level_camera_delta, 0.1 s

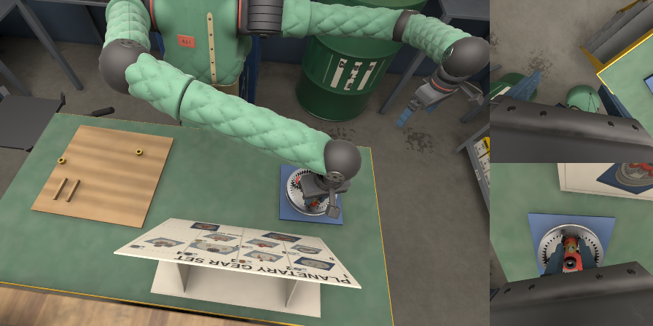R 202 685 286, 0 100 0, -98 0 -19, 28. L 521 617 530, 0 100 0, -88 0 -47, 110. Camera 746, 1 86 50, 100 -2 0

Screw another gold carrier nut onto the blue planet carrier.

R500496501500500500500 L500500500
